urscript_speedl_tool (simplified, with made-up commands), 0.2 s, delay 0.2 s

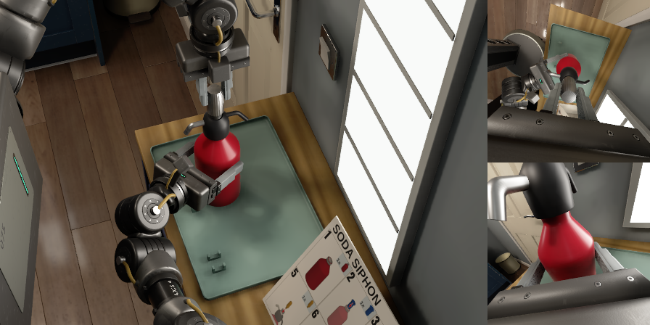R -49 1216 922, 60 21 77, 79 0 -62, 83. L -50 1042 922, 0 100 0, 94 0 33, 29. Camera 2100, 0 80 60, 100 0 0

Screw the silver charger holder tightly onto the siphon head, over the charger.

right: speedl(in_tool([0.000, 0.000, 0.000, 0.00, 0.00, 0.00]), a=5)
right: rq_move(80)
left: speedl(in_tool([0.001, 0.001, 0.001, -0.01, 0.04, 2.05]), a=5)
left: rq_move(196)
